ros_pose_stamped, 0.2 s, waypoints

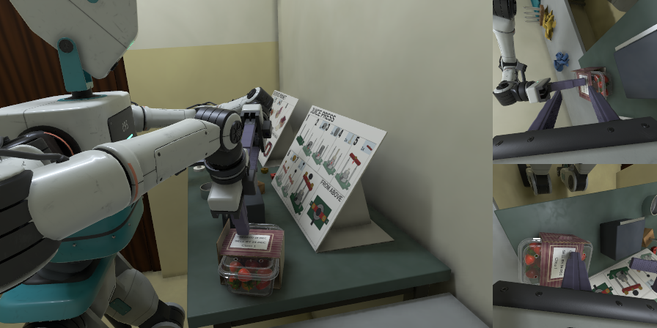R 395 -181 92, 13 40 -91, 28 86 42, 0. L 419 -80 179, -28 -82 -50, 16 47 -87, 60. Base. Camera 356 -748 424, 9 94 -32, 99 -12 -6
right_pose: {position: {x: 0.3945, y: -0.1812, z: 0.0918}, orientation: {x: 0.154, y: 0.965, z: 0.211, w: 0.035}}
right_gripper: {position: 0.0000}
left_pose: {position: {x: 0.4188, y: -0.0796, z: 0.1790}, orientation: {x: -0.140, y: -0.854, z: 0.494, w: 0.082}}
left_gripper: {position: 0.0602}
base: {forward: 0.0000, left: 0.0000, turn_left: 0.000}

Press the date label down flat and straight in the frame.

right_pose: {position: {x: 0.3948, y: -0.1811, z: 0.0870}, orientation: {x: 0.155, y: 0.964, z: 0.214, w: 0.034}}
right_gripper: {position: 0.0003}
left_pose: {position: {x: 0.4190, y: -0.0796, z: 0.1788}, orientation: {x: -0.140, y: -0.855, z: 0.493, w: 0.082}}
base: {forward: -0.0006, left: 0.0000, turn_left: 0.000}
